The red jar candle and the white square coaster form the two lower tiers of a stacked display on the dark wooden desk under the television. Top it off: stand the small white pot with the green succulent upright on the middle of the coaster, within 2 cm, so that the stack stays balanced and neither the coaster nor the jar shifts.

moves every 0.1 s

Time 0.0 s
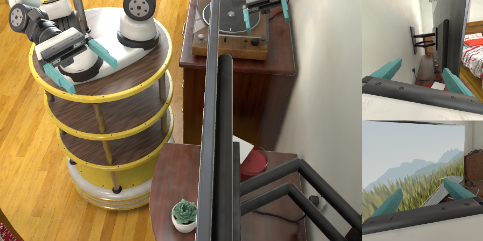C550 R452655412572507430430500428110e383610535 L569689508498507400406534504110e510621581

R499499501 L499499501
L500505499505499501500
L502514497512497503500
R498500500 L503520496516496504500
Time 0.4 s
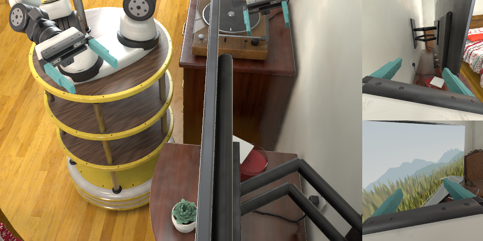C550 R452655412571507430430500428110e383610535 L570692508500515401405531505110e508620581

L504522497517496505500
L505522497517495505500
L505523497518495505500
L504524497518495504500
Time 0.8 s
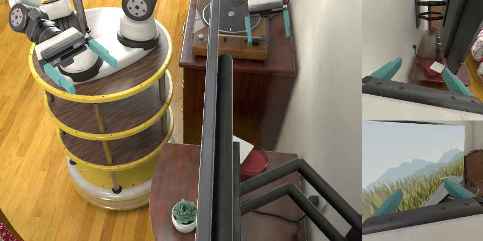C550 R452655412571507430430500428110e383610535 L573703506505543410402521505110e504618578

L504525497517494504500
L504527497517494504500
L504528497517494504500
L504530496517493504500
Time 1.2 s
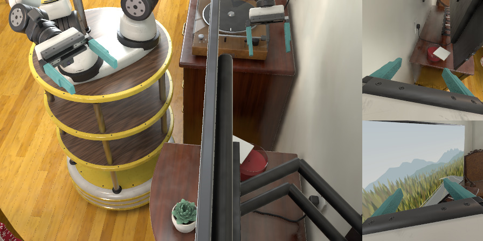C550 R452655412571507430430500428110e383610535 L575714504508562422401515502110e503617575

L504533496517492503500
L504536496517491503500
L504539495516491502500
L504543494515490501500
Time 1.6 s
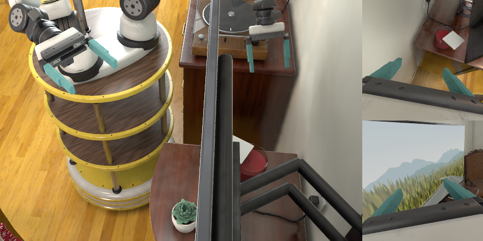C550 R452655412571507430430500428110e383610535 L578733502514581444401511491110e506619568

L502548493515488500500
L501550493513487499500
L499551493511486497500
L494548495509484495500
